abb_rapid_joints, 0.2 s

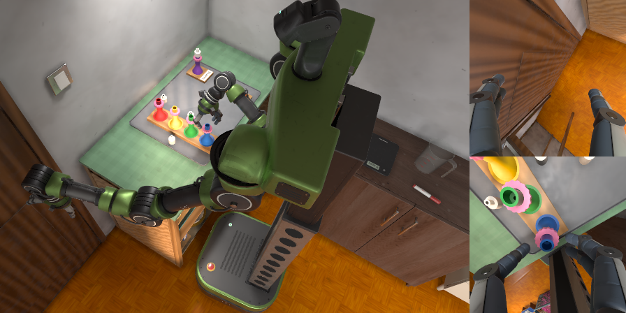R joints 18 -16 131 38 -98 120, 372 -242 154, 0 0 -100, -59 -81 0, 55, tips 0 -37 146, 12 35 147, -12 36 147. L joints 12 36 64 0 -111 0, 707 354 145, 47 10 -88, -86 -18 -48, 126, tips 0 75 145, 12 -74 147, -12 -74 147. Torso joints 718. Base. Camera 4 596 1325, 14 -53 -84, -92 -39 9
T_ROB_R: MoveAbsJ [17.5,-15.9,130.7,37.9,-97.7,119.9], vmax, fine, tool0;
T_ROB_R: g_MoveTo 55.0;
T_ROB_R: Set_thumb [0.0,-36.6,145.5];
T_ROB_R: Set_index [11.5,35.4,146.7];
T_ROB_R: Set_middle [-11.5,35.5,146.7];
T_ROB_L: MoveAbsJ [12.0,35.6,63.9,-0.1,-110.7,-0.1], vmax, fine, tool0;
T_ROB_L: g_MoveTo 126.1;
T_ROB_L: Set_thumb [0.0,75.2,145.4];
T_ROB_L: Set_index [11.5,-74.1,146.5];
T_ROB_L: Set_middle [-11.5,-74.1,146.5];
Set_torso [717.7];
Set_base [0.0,0.0,0.0];

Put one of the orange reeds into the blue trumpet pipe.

T_ROB_R: MoveAbsJ [24.7,-13.8,133.6,39.5,-103.4,120.8], vmax, fine, tool0;
T_ROB_R: g_MoveTo 56.2;
T_ROB_R: Set_thumb [0.0,-37.2,145.5];
T_ROB_R: Set_index [11.5,36.2,146.7];
T_ROB_R: Set_middle [-11.5,36.2,146.7];
Set_base [0.1,-0.1,0.0];
